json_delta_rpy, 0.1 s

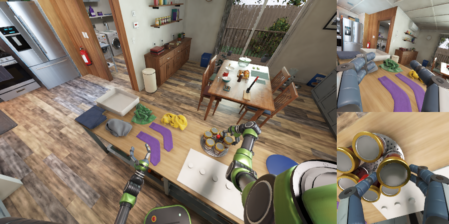R 539 -558 1016, 0 0 -100, -82 -57 0, 65, tips 0 -40 145, 12 42 147, -12 41 147. L 499 144 1113, 98 15 17, 13 -99 11, 76, tips 0 47 145, 12 -46 147, -12 -47 147. Base. Camera 114 -12 1834, 70 -8 -71, -11 -99 0

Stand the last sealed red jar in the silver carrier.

{"right": {"position": {"x": -0.1, "y": 0.0, "z": -2.7}, "rotation": {"roll": -0.2, "pitch": 0.3, "yaw": 0.2}, "grip": 0.39}}
